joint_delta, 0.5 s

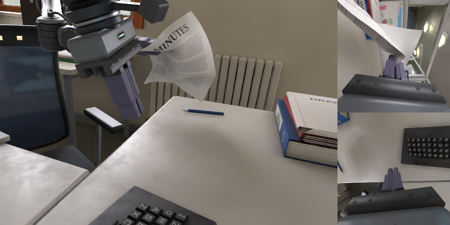R joints 15 24 -16 95 -76 -57 -78, 489 -193 152, 29 18 -94, -8 -97 -21, 3. L joints -6 16 -55 95 50 5 -91, 458 58 214, 99 -11 0, -2 -21 98, 6. Torso joints 530. Base. Camera 608 -538 291, -16 92 -36, 98 20 7

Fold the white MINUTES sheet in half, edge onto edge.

R499541495518511548509497 L512402492341514545497498
